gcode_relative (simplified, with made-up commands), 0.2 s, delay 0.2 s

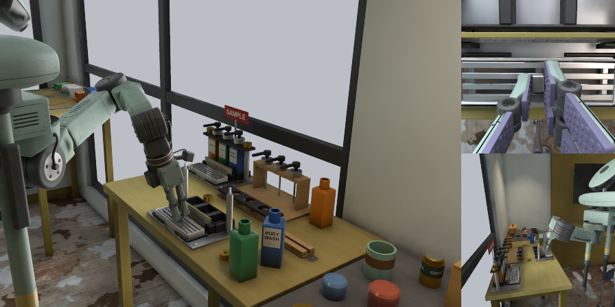R 465 -240 43, 28 -8 -96, -26 -96 0, 11. Camera -271 -987 545, 75 59 -32, 62 -78 2

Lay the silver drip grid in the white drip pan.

G91 G1 X0.0 Y0.0 Z0.0 A0.0 B0.0 C0.0 S7.0
